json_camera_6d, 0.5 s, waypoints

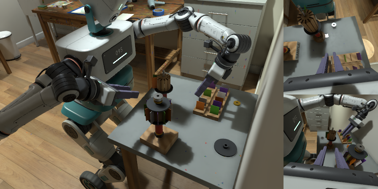R -39 -8 779, 63 3 77, 70 40 -59, 36. L 242 -13 912, -30 60 74, 51 -56 66, 20. Base. Camera 652, -7 -79 -61
{"right": {"position": [-0.039, -0.008, 0.779], "rotation": [0.326, -0.918, -0.227, 0.702, 0.396, -0.592], "gripper": 0.036}, "left": {"position": [0.242, -0.013, 0.912], "rotation": [-0.809, -0.572, 0.135, 0.506, -0.560, 0.656], "gripper": 0.020}, "base": [0.000, 0.000, 0.000]}

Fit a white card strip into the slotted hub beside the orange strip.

{"right": {"position": [-0.038, -0.008, 0.779], "rotation": [0.326, -0.918, -0.227, 0.702, 0.396, -0.592], "gripper": 0.036}, "left": {"position": [0.244, 0.011, 0.931], "rotation": [-0.807, -0.575, 0.135, 0.506, -0.556, 0.660], "gripper": 0.020}, "base": [0.000, 0.000, 0.000]}
